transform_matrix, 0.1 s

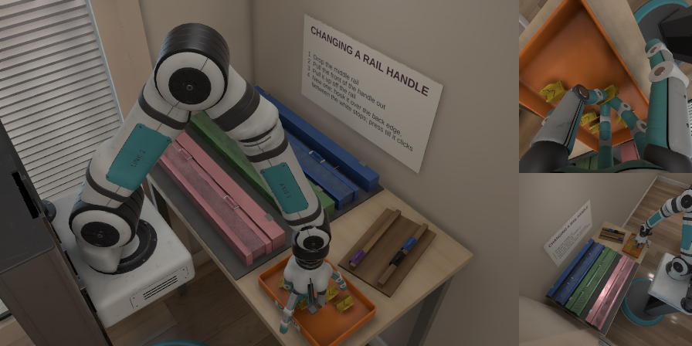R 373 -223 -12, 0 0 -100, -1 100 0, 7, tips 0 -11 145, 89 -29 145, 8 9 147, -7 9 147, -90 -29 145. Base. Camera -37 -654 942, 41 60 -68, 81 -58 -3
matrix: -1.000 -0.007 -0.003 0.373 -0.007 1.000 0.000 -0.223 0.003 0.000 -1.000 -0.012; gripper: 0.007; thumb: 0.000 -0.011 0.145; index: 0.089 -0.029 0.145; middle: 0.008 0.009 0.147; ring: -0.007 0.009 0.147; little: -0.090 -0.029 0.145
base: 0.000 0.000 0.000

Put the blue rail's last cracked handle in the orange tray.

gripper: 0.016; thumb: 0.000 -0.016 0.146; index: 0.103 -0.033 0.137; middle: 0.009 0.012 0.147; ring: -0.009 0.012 0.147; little: -0.105 -0.034 0.135
